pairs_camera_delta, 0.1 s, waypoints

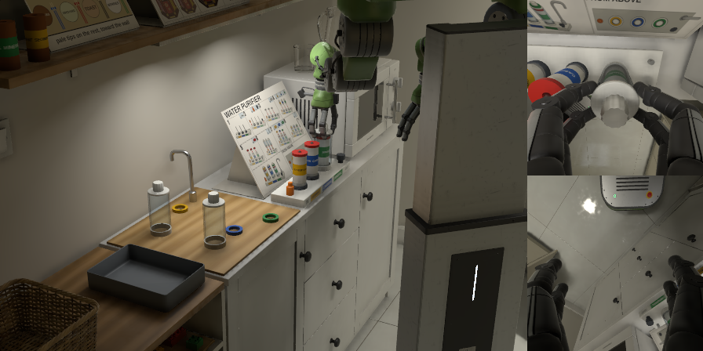R 479 -127 2212, 1 93 37, -96 11 -25, 126, tips 18 -74 147, 18 74 147, -18 74 147, -18 -74 147. L 195 -142 2448, 1 93 37, 46 -34 82, 43, tips 19 29 146, 18 -29 146, -18 -30 146, -18 29 146. Base. Camera 1749, -1 -93 -38

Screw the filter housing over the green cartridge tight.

R: position x=-1 y=+0 z=+0 rotation rx=+0.1 ry=+0.0 rz=+0.0 | L: position x=+0 y=+0 z=-1 rotation rx=+0.1 ry=+23.6 rz=+9.6 grip=-15 thumb thumb_x=+0 thumb_y=-11 thumb_z=-3 index index_x=+0 index_y=+19 index_z=-5 middle middle_x=+0 middle_y=+19 middle_z=-5 ring ring_x=+0 ring_y=-19 ring_z=-6 | base forward=+0 left=+0 turn_left=+0.0
